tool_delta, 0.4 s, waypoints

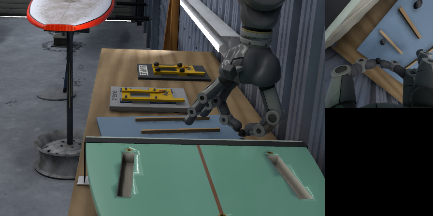R 174 359 1005, -4 100 3, -79 -6 61, 8, tips 0 -19 158, 30 107 170, 0 13 160, -30 110 169. Camera 414, 1 30 95, 100 -5 0

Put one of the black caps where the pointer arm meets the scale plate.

R453586505500499524492t500502499i500495503m500495497r500496502
